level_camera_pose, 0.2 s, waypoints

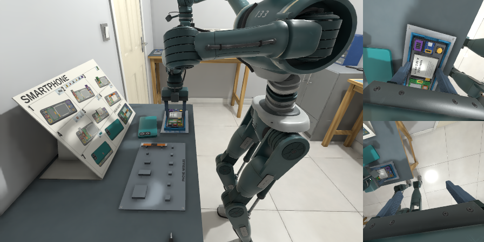R 19 149 1005, 0 100 0, 3 0 100, 110. L -26 393 742, 0 100 1, 100 0 -1, 65. Base. Camera 1280, 0 50 86, 100 0 0
R505537501500600500503500600110 L493598436500600501600500499065 B500500500

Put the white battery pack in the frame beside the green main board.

L493598436500600501600500499070
